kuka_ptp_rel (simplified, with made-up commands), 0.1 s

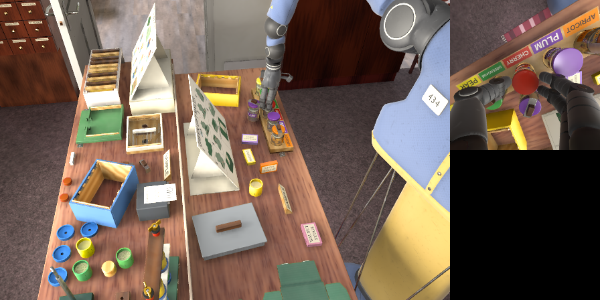R joints 19 112 -93 117 -18 -6 48, 102 -770 889, -1 0 -100, 74 67 -1, 52, tips 0 -38 177, 15 37 178, -15 37 178. Torso joints 886. Base. Camera 838 366 1956, -29 -64 -72, -91 41 0

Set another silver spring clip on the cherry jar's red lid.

PTP_REL {A1 -0.06, A2 0.57, A3 0.31, A4 0.34, A5 -0.23, A6 0.25, A7 0.04}
GRIP(52.4)
